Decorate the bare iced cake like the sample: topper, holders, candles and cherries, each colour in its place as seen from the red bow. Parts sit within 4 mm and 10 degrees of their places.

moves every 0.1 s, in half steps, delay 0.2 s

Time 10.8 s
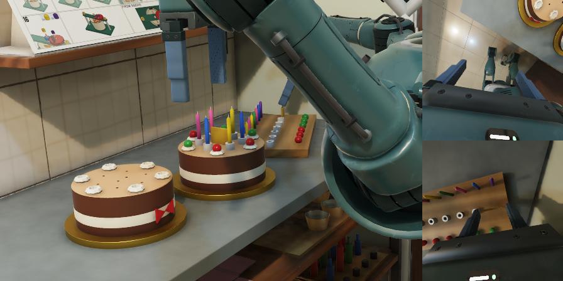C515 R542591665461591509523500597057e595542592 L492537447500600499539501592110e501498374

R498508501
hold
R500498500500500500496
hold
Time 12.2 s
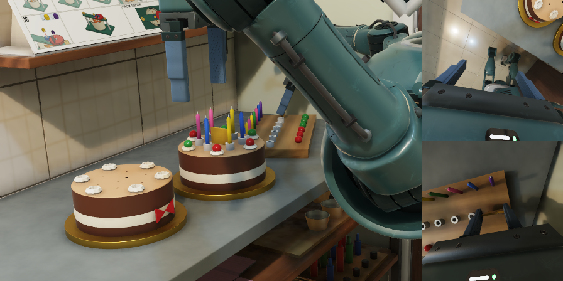C515 R541596665460591508522501598045e593544592 L492537447500600499539501592110e501498374

R488440481
R475434461500502500500
R464438440500504500500
R453448423500506500500
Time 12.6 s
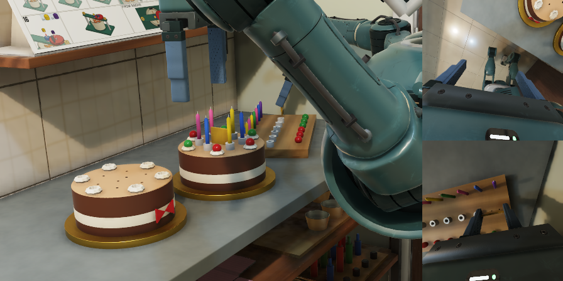C515 R539589663460591508522501598045e595542592 L492537447501600499539501592110e501498374

R443458415500506500500
R441466409500506500500
R440472407498508501500
R441474407498508501500
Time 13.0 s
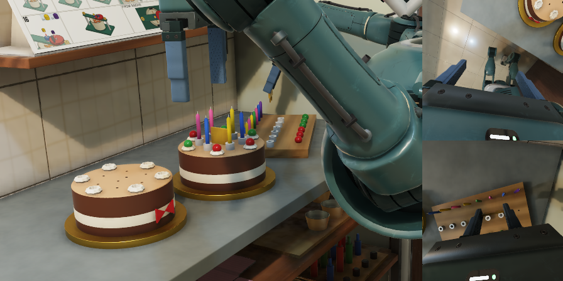C515 R530577648461591511526500597045e603541590 L492537447501600499539501592110e501498374

R441478407497508499500e488482499
R439480406497508499500e481474499
R439484406500510500500e477474499
R441488407500510500500
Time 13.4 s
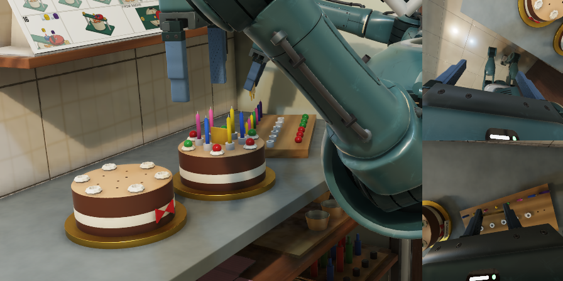C515 R517571628462591513532500595045e604540590 L492537447500600499539501592110e501498375

R440486405498510501500
R440488403498510501500
R440490405500510500500e448460491
R440492405500508500500e443456487
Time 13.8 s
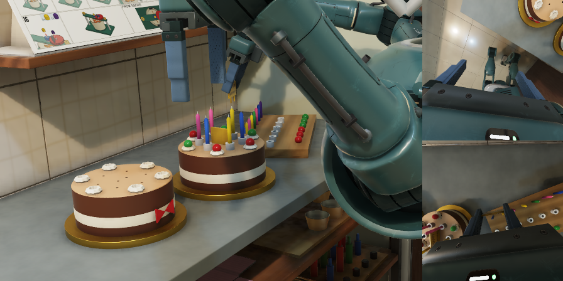C515 R503568607463591516539500592045e597534590 L492537447500600499539501592110e501498375

R440492405498508501500e439458483
R442496404498510501500e432462479
R442496404498510501500e427462473
R444498403500508500500e426464467
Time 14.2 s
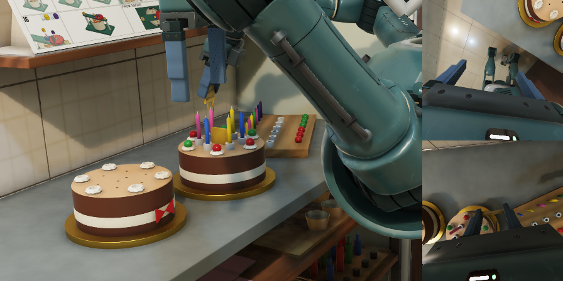C515 R490566586464591518545500589045e584525587 L492537447500600499539501592110e501498374

R446500402500508500500e423468462
R446500402500508500500e423470457
R446502402498506501500e422474451
R446506402498506501500e424480445
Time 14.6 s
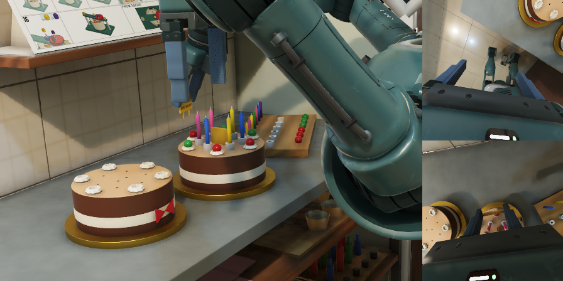C515 R478565565465591521551500586045e567517580 L492537447500600499539501592110e501498375

R448506401e425484440
R451508399501502502500e428490436
R453512398e431496435
R456516399e436500430
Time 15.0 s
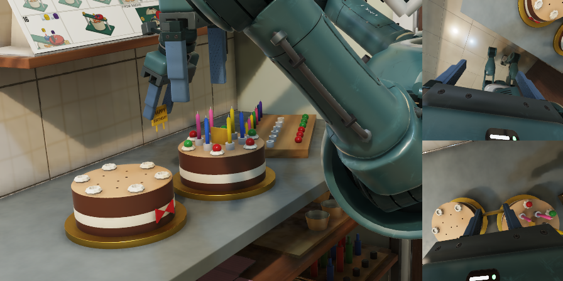C515 R466566544467592522555500583045e550512568 L492537447500600499539501592110e501498375

R458520400e439504428
R465522403e446508432
R474518425e460510446
R485514451e477508465
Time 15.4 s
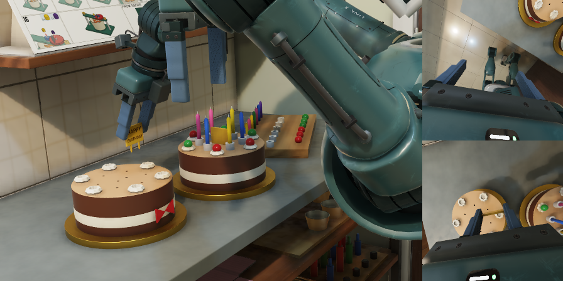C515 R456570522466591523556500583045e535512553 L492537447500600499539501592110e501498375

R494508476e491504482
R498504492e497500495
R499500498
hold
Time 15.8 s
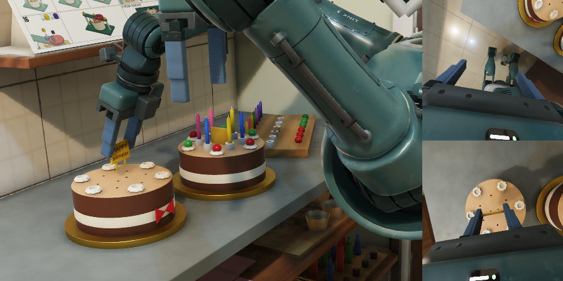C515 R452573510466591523556500583045e529513544 L492537447501600499539501592110e501498375

hold
hold
R501514502
R501528502499498498500
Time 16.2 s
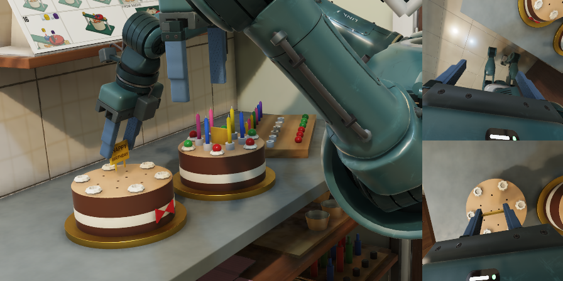C515 R452573509466591523555500583045e529513544 L492537447500600499539501592110e501498374

R501530502
R501522502
R500520500
R500518500
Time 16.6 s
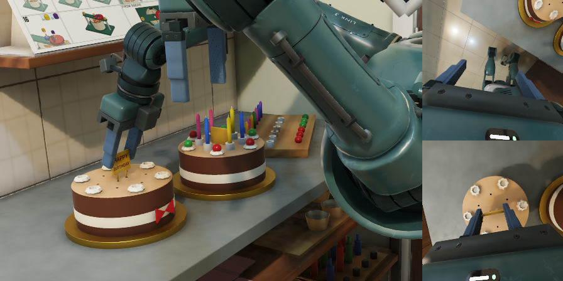C515 R452578510466592522555500584045e528515545 L492537447501600499539501592110e501498374

hold
R500502500
hold
hold
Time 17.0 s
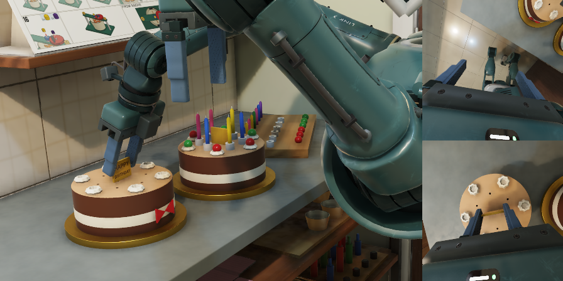C515 R452581510466592522555500584045e528517545 L492537447500600499539501592110e501498374

R500500500500500500510
R500500500500500500509
hold
hold
R500490500
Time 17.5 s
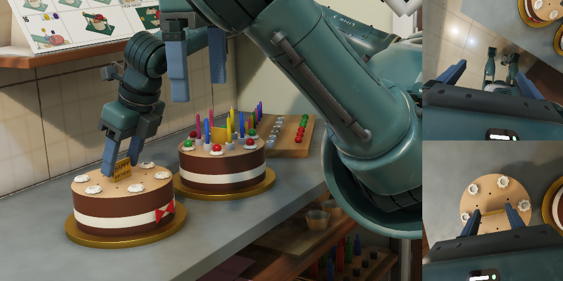C515 R452581510466592522555500584054e527517545 L492537447500600499539501592110e501498374

R500472500
R507452512
R518438534500498500500e533468523
R532436556499496498500
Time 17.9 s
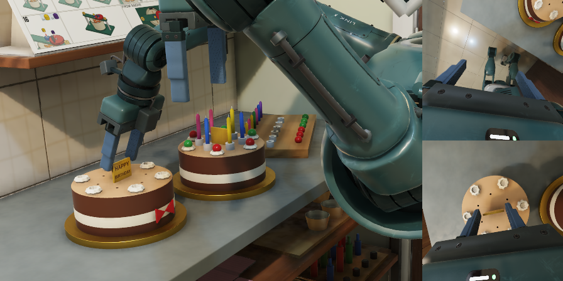C515 R453577510466592522555500584054e528516545 L492537447501600499539501592110e501498374

R542442571498494496500
R548450583497494495500
R553458587497492495500e568492568
R557468590496492493496e570496565
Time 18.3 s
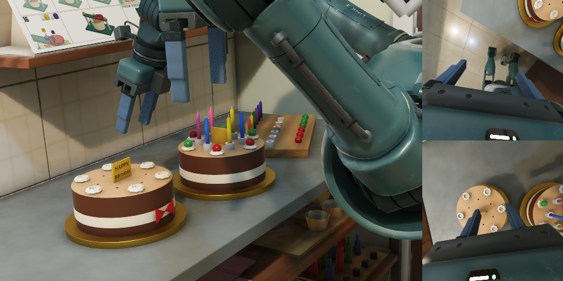C515 R459565520467592520552500585054e537510554 L492537447501600499539500592110e501498374

R558474589496492493500
R561482590496492493496
R564490591498490492500
R564498591498490492496e572524550
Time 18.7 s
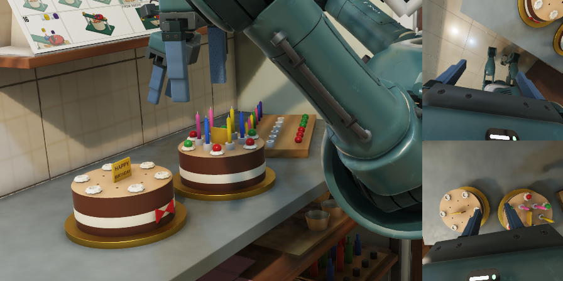C515 R473557542470594515546501589047e553510568 L492537447501600499539500592110e501498374

R565504588497490490500e573524543
R568512586497490490496e571530539
R569522583498490492500e572538537
R570530581498490492496e570542533
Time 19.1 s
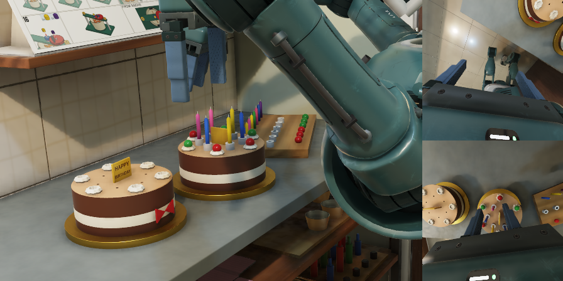C515 R487557562475596510539500592039e569515580 L492537447501600499539500592110e501498374

R571538578498490492500e567546528
R568546573498492492496e564548523
R568554568498492492500e564552518
R567562562498492492496e561550513
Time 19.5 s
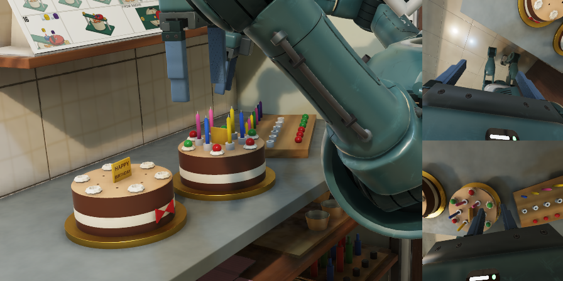C515 R502564579479598507532500595031e584525587 L492537447501600499539500592110e501498374

R565570554498492492500e557550509
R562576549499492494500e556550504
R560580541499494494500
R550570530500496496500
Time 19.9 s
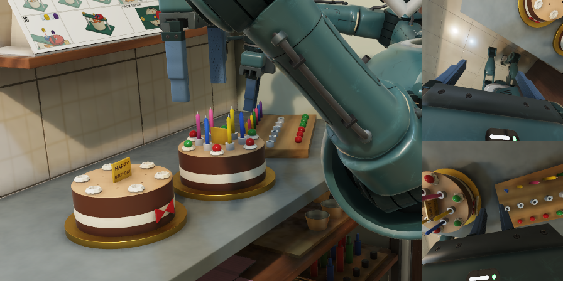C515 R517578591484599504526501597027e598536590 L492537447501600499539500592110e501498374

R534552521
R517532511501498497500
R507514505
R503504501500500500500
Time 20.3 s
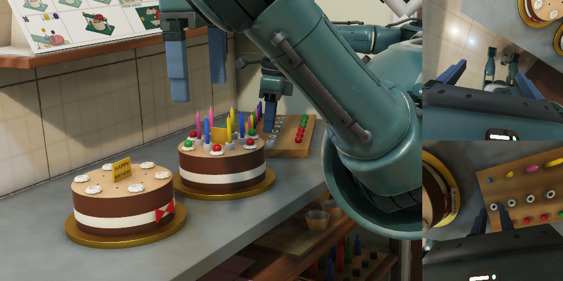C515 R526592597486599503523500597027e608545590 L492537447501600499539500592110e501498374

hold
hold
hold
R498512501
R496526500
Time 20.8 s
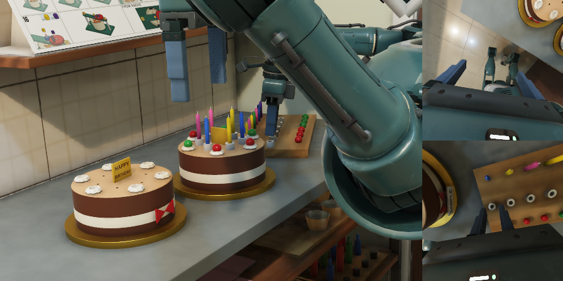C515 R527593598487599503523500597027e609546590 L492537447500600499539501592110e501498375

R496534500
R497530499
R499518498
hold
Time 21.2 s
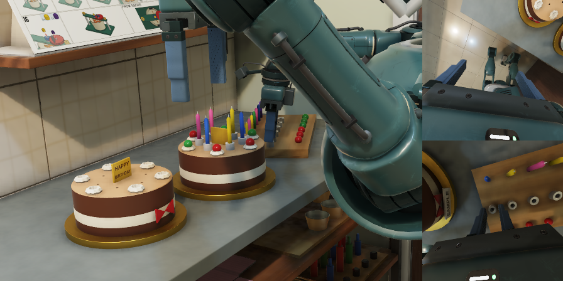C515 R526597598487599503523500597027e608546590 L492537447500600499539501592110e501498375

hold
R500500500500500500496
hold
R498500501500500500496
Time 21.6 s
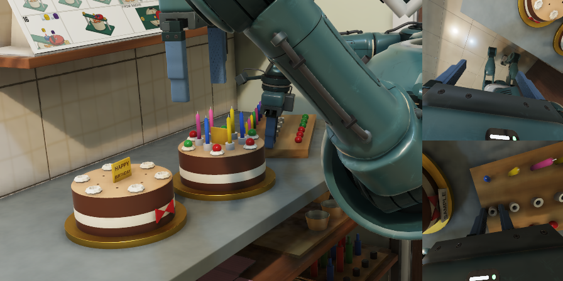C515 R526600597487599503523500597027e608547590 L492537447500600499539501592110e501498375

hold
R500500500500500500496
hold
hold
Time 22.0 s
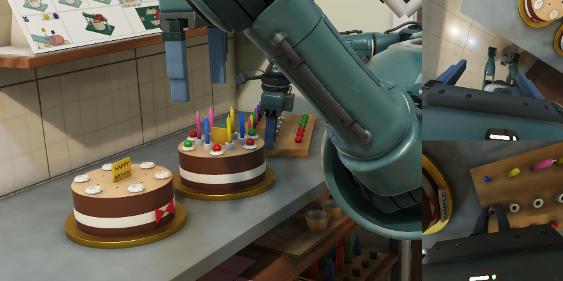C515 R526600597487599503523500597019e608546590 L492537447500600499539501592110e501498375

hold
R500482500500500500496
R497462499
R482440496
R464426492
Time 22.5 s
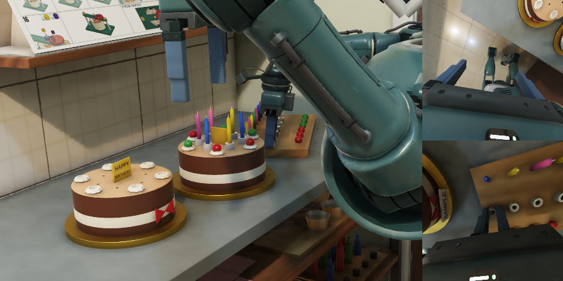C515 R526598597487599503523500597017e608546590 L492537447501600499539501592110e501498375

R443426483e445446502
R425436474
R416446465
R412456458
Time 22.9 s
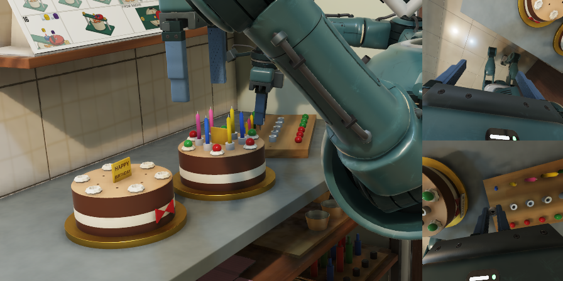C515 R519584596487599503523500597017e600539591 L492537447500600499539501592110e501498375

R413462451
R414470444
R417476438e421464471
R421480431e423468466
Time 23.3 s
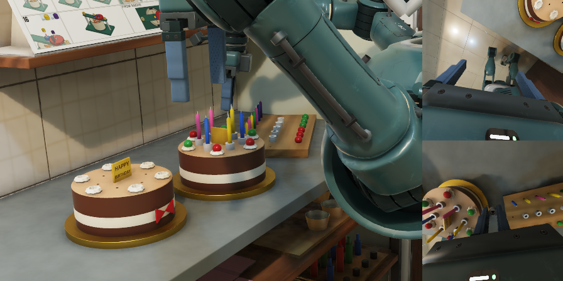C515 R500574587487599503523500597017e581528588 L492537447500600499539501592110e501498374

R425484427e424474463
R428490420e428480461
R434496417e431486460
R438500413e434490456
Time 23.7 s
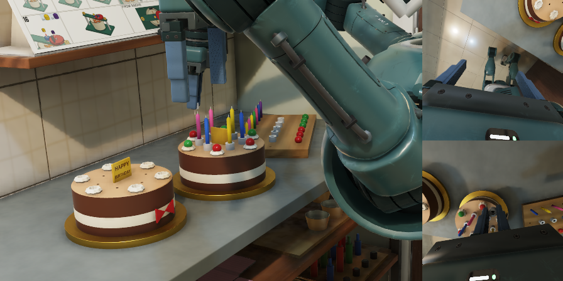C515 R483569572487599503523500597017e564521581 L492537447500600499539501592110e501498375

R442504411e436492452
R445508409e439494449
R449512407e440498446
R449514407e442502442
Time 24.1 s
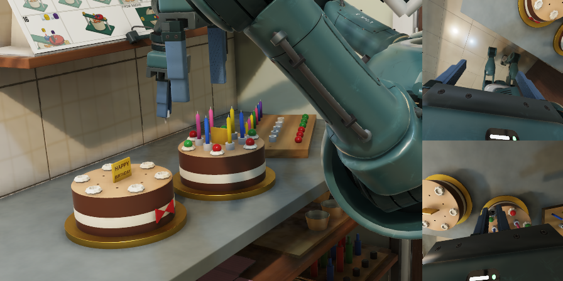C515 R469569554487599503523500597017e548519571 L492537447500600499539501592110e501498375

R448518410e439508437
R446522411e444512432
R446526415
R445526423
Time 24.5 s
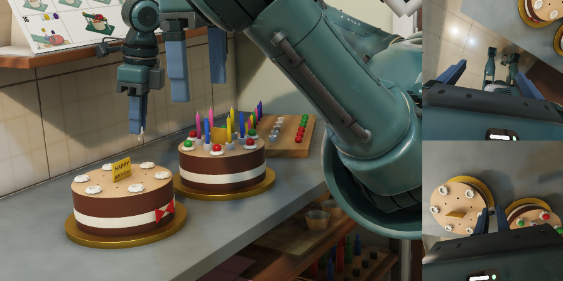C515 R457572534487599503523500597017e534519558 L492537447500600499539501592110e501498375

R456520442
R471514466
R484508486
R493504495
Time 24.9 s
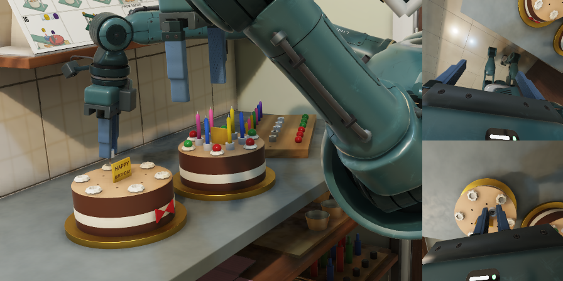C515 R446577517487599503523500597017e523524543 L492537447500600499539501592110e501498375

hold
hold
hold
hold
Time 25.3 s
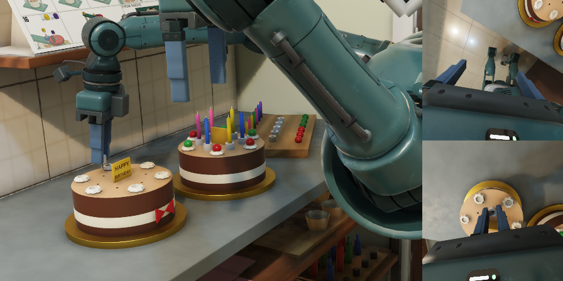C515 R444578515487599503523500597017e521526540 L492537447500600499539501592110e501498375

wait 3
R501506502
R501514502
R500520500
R500522500
R500520500
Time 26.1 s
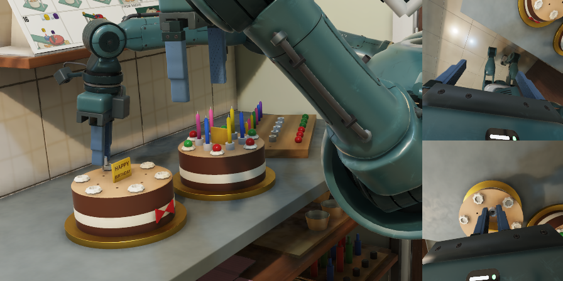C515 R444580515487599503523500597017e521526540 L492537447500600499539501592110e501498374

R500516500
R500510500
hold
hold
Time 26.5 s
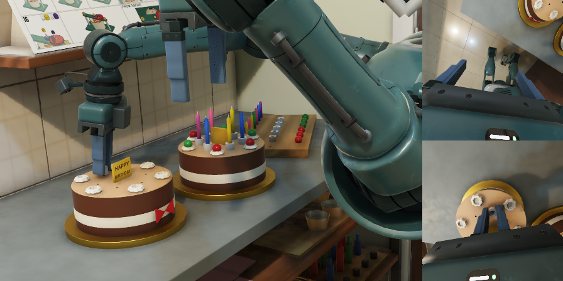C515 R444584515487599503523500597017e521528541 L492537447500600499539501592110e501498374

hold
R500500500500500500510
R500500500500500500508
hold
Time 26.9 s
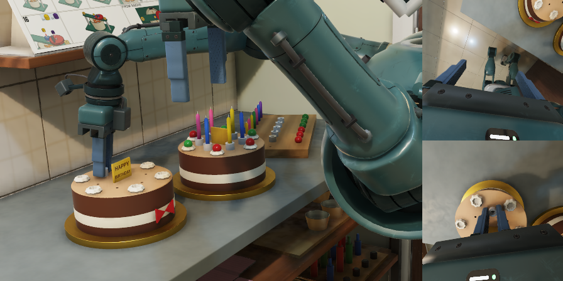C515 R444584515487599503523500597019e521528541 L492537447500600499539501592110e501498374

hold
R501494502
R501482502e506486499
R510470510e514476509
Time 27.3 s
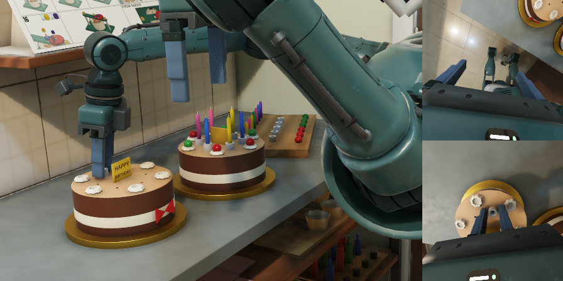C515 R444584515487599503523500597025e521528541 L492537447500600499539501592110e501498374

R524462524
R540456542
R554450560499502498500
R561450572499504498500
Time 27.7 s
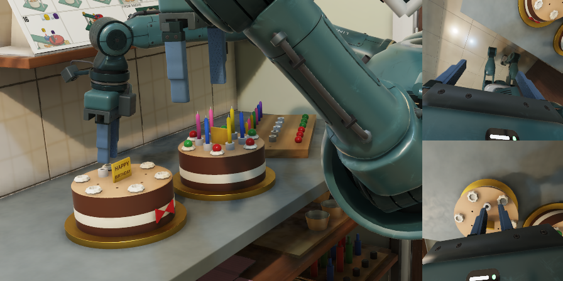C515 R446579518487599503523500597025e523524544 L492537447501600499539500592110e501498374

R563454575499504498500e561470565
R564460577500504496500e565474558
R564466579499504494500e563484555
R565472583499506494500e565492554
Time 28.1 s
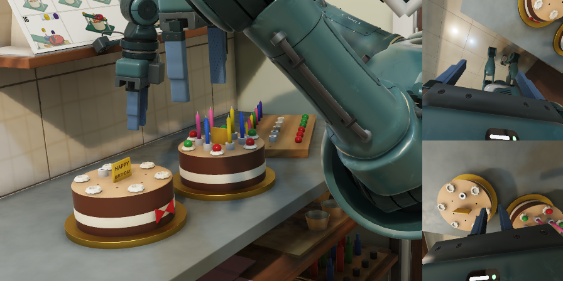C515 R461567534487599503525500597025e536517558 L492537447501600499539500592110e501498374

R564478586500506496500e566496551
R564484586500506496500e564502548
R565490588500506496500e565508545
R563496589498506496500e563512541
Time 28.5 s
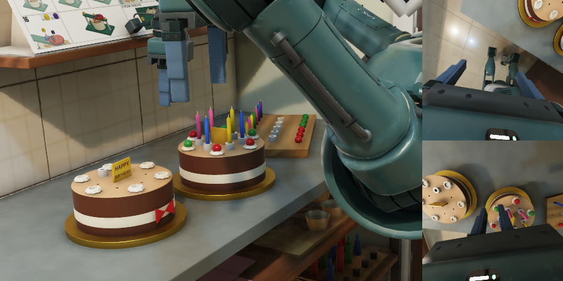C515 R475561552491600503529500596025e550515570 L492537447501600499539500592110e501498374

R562502587497506495500e561516538
R564510586499506494500e559520534
R564518586500506496500e560524532
R565526583500508496500e561528529
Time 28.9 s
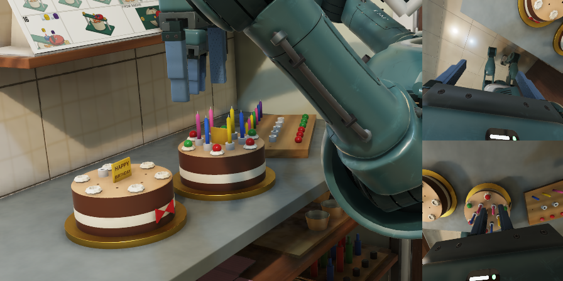C515 R489561571494600501533501594025e564518579 L492537447500600499539500592110e501498374

R563532580498506496500e559530525
R564540577498506496500
R563546573500506496500
R565556567500504496500
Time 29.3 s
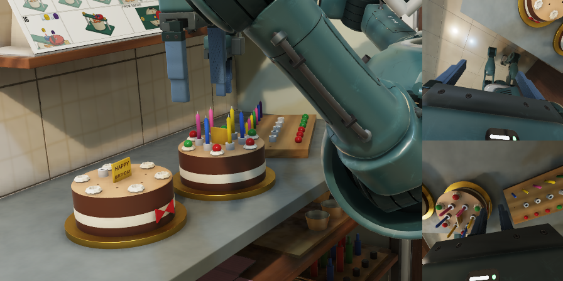C515 R503567589496600500538501593025e577524586 L492537447501600499539500592110e501498374

R566562560500504496500
R567568550
R566570540499502498500
R555562527
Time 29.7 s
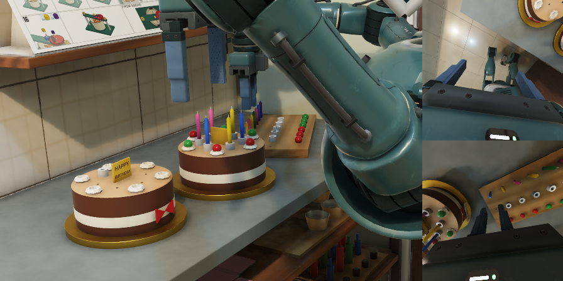C515 R518580603499600500541500591025e590533590 L492537447501600499539500592110e501498374

R540546515
R523526506
R510512502
R503504501
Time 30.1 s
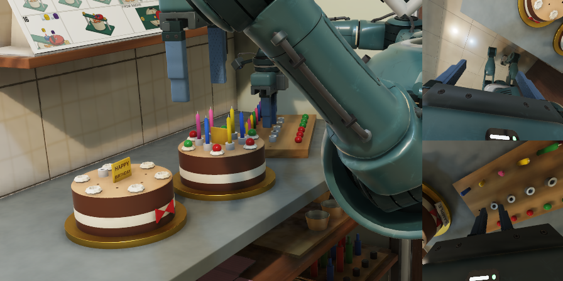C515 R528592608500600500541500591025e600541591 L492537447501600499539500592110e501498374

hold
R500500500500502500500
hold
hold
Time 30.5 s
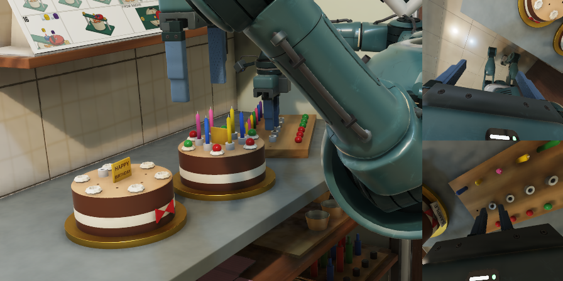C515 R529593609500600500542500591025e602542591 L492537447500600499539501592110e501498374

R500514500
R500530500
R500536500e500500500
R500532500
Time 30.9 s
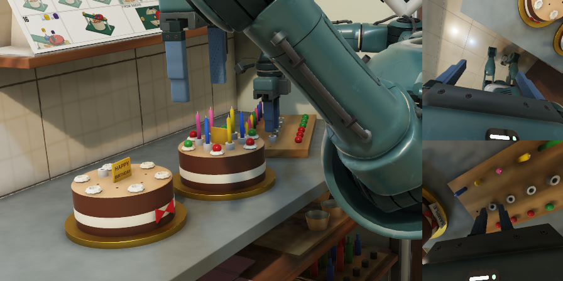C515 R529595608500600500542500591025e602542591 L492537447500600499539501592110e501498374

R500518500
hold
hold
R500500500500502500496
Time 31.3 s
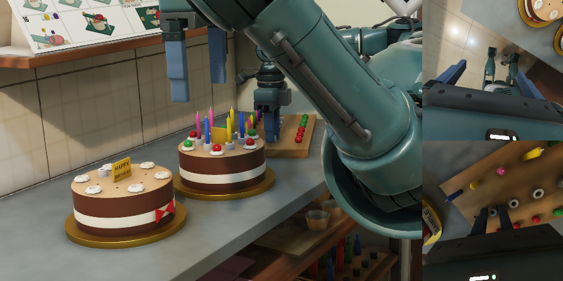C515 R529600608500600500542500591025e602543591 L492537447500600499539501592110e501498374

hold
R498500501500500500496
hold
R500500500500500500496
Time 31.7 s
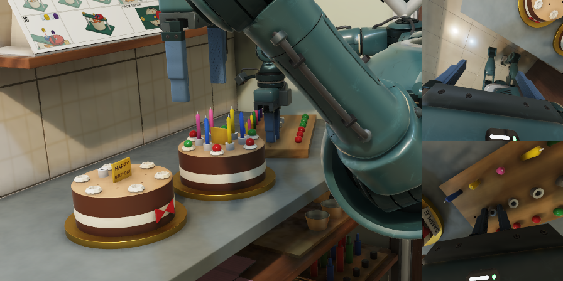C515 R529600608500600500543500590018e602543591 L492537447500600499539501592110e501498374

hold
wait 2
R500482500500500500506
R499458498
R487432489
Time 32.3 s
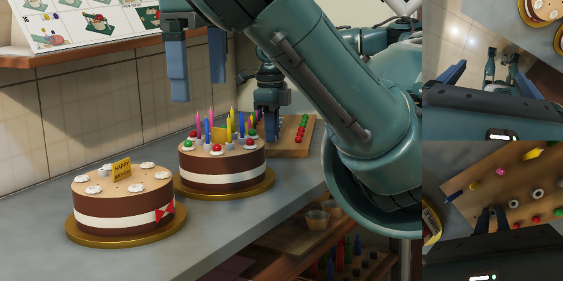C515 R529600609500600500543500590017e602543591 L492537447500600499539501592110e501498374

R473418476
R458416459
R448420448e452452494
R441428443e442446490
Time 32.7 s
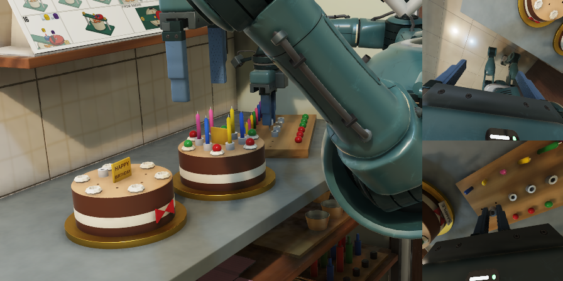C515 R527589607500600500543501590017e599539591 L492537447500600499539501592110e501498374

R436436439e439452487
R431444435e434454483
R429450431e431456477
R429456429e430460474
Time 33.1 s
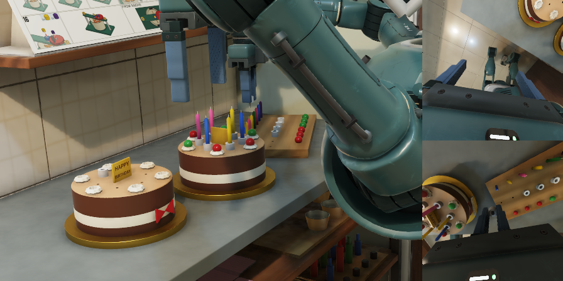C515 R514571594500600500543500590017e587529589 L492537447500600499539501592110e501498375

R429464427e429464469
R428472425e427468464
R427480421e427474460
R427490419e426480458
